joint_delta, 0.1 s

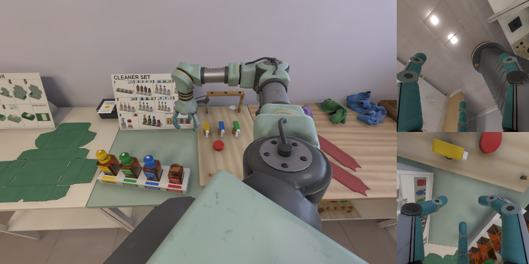R joints 75 73 -82 103 -127 101 63, 430 -440 150, 0 1 -100, -44 90 1, 67, tips 0 -42 146, 36 21 146, -36 21 147. L joints 138 85 -112 124 -126 141 -73, 304 429 349, 0 0 -100, 50 -87 0, 142, tips 0 82 147, 71 -41 147, -71 -41 147. Torso joints 425. Base. Head -52 47. Camera 73 -63 659, 41 -53 -74, -79 -61 0

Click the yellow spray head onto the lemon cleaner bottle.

R470548491426536435329504t500497500i503501500m499501500 L500499500500500500500500 B500500500 E501500
